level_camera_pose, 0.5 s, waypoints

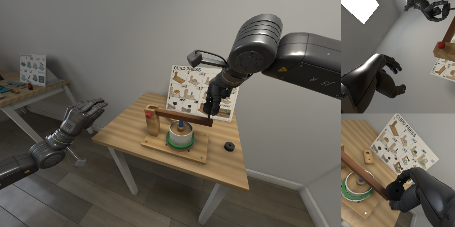R 146 219 341, -1 100 0, 13 0 99, 49, tips 15 14 124, 24 78 125, 6 77 125, -10 42 56, -22 42 51. L -275 248 383, 36 -1 93, -50 84 20, 38, tips 14 -20 124, 24 -73 125, 6 -73 125, -10 -40 66, -22 -39 60. Base. Head 2 26. Camera 451, 0 59 81, 100 1 0
R536555335499600500513500599049t500500500i500500500m500500500r500500500l500500500 L431562346536499593450584520038t500500500i500500500m500500500r500500500l500500500 B500500500 E500500

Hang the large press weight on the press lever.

R536555335499600500513500599034t501521496i499489498m500489497r500501500l501500501 L431562346536499593450584521038t500501500i500499500l501500500
